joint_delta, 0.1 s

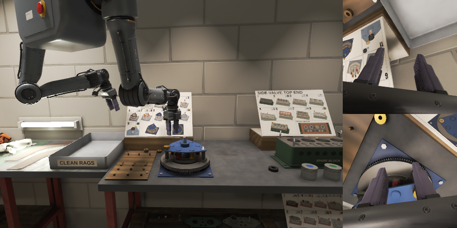R joints 8 -3 -17 81 37 -90 85, 459 -166 132, -1 0 -100, 96 -27 -1, 43. L joints -17 11 -20 128 36 -89 -21, 365 198 259, 32 -5 -95, 14 99 0, 52. Torso joints 672. Base. Camera -397 -722 419, 82 54 -18, 55 -84 -2

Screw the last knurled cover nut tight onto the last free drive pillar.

R490499496505428510411500 B500500500
